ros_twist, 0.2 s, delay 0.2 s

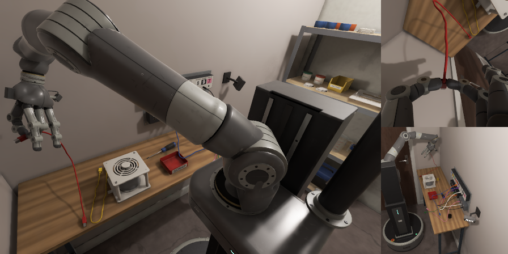R 468 -549 1169, 38 27 -88, -54 84 3, 8, tips 0 -17 157, 30 95 177, 0 14 160, -30 94 176. Base. Camera 359 144 1562, -54 -64 -55, -79 61 7

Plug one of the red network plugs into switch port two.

twist: {linear: {x: -0.020, y: -0.111, z: 0.179}, angular: {x: 0.01, y: 0.01, z: -0.91}}
gripper: {position: 0.000}
thumb: {thumb_x: 0.000, thumb_y: 0.000, thumb_z: 0.000}
index: {index_x: 0.000, index_y: 0.000, index_z: 0.000}
middle: {middle_x: 0.000, middle_y: 0.000, middle_z: 0.000}
ring: {ring_x: 0.000, ring_y: 0.000, ring_z: 0.000}
cmd_vel: {linear: {x: 0.000, y: 0.000}, angular: {z: 0.00}}
